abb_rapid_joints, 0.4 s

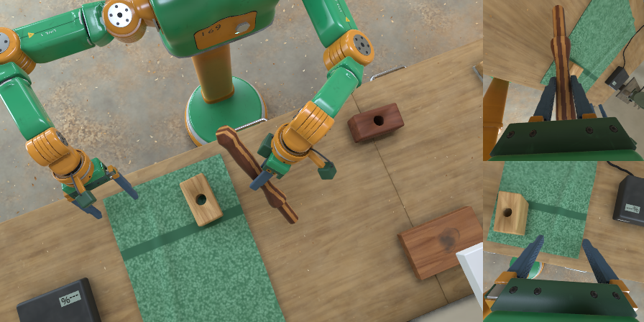R joints 71 98 -67 111 -89 67 6, 369 -366 147, 45 6 -89, 13 -99 0, 80. L joints 85 7 -57 71 -102 94 102, 437 -48 205, 14 -41 -90, 63 -66 40, 29. Torso joints 849. Camera 502 -112 958, -15 6 -99, 37 93 0
T_ROB_R: MoveAbsJ [71.4,98.2,-66.9,110.8,-89.0,66.7,6.4], vmax, fine, tool0;
T_ROB_R: g_MoveTo 79.9;
T_ROB_L: MoveAbsJ [85.1,6.9,-56.9,71.2,-101.5,93.6,101.6], vmax, fine, tool0;
T_ROB_L: g_MoveTo 29.2;
Set_torso [849.3];

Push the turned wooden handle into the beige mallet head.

T_ROB_R: g_MoveTo 80.0;
T_ROB_L: MoveAbsJ [84.5,2.2,-52.1,66.7,-97.9,89.7,113.9], vmax, fine, tool0;
T_ROB_L: g_MoveTo 0.0;
